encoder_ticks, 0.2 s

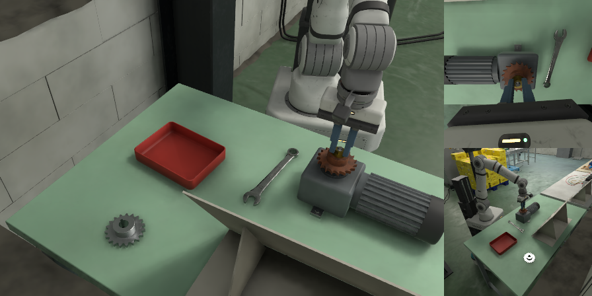R joints -10 6 114 0 61 -159, 470 69 141, -1 0 -100, -19 -98 1, 16. Torso joints 401. Camera 1118 -13 686, -72 -18 -67, -26 97 1
1938,2112,3347,2046,2737,238,16,401

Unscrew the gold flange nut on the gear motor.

1940,2110,3348,2051,2739,233,0,401
